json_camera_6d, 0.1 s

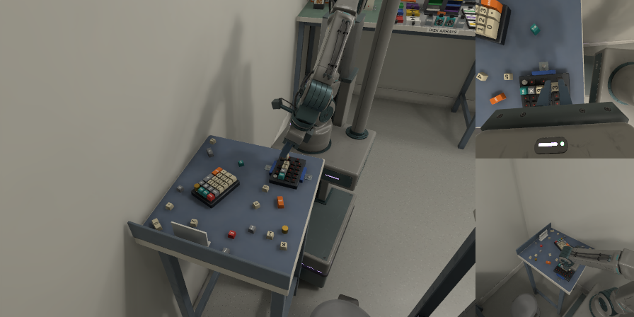R 149 -22 998, -26 64 72, 36 -63 69, 14. Base. Camera 1563, -4 -75 -66
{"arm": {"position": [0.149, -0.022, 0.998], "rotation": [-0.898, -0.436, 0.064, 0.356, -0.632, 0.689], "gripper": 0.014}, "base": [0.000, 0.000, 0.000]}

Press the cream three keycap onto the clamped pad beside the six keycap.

{"arm": {"position": [0.155, -0.021, 0.997], "rotation": [-0.897, -0.435, 0.073, 0.363, -0.632, 0.685], "gripper": 0.000}, "base": [0.000, 0.000, 0.000]}
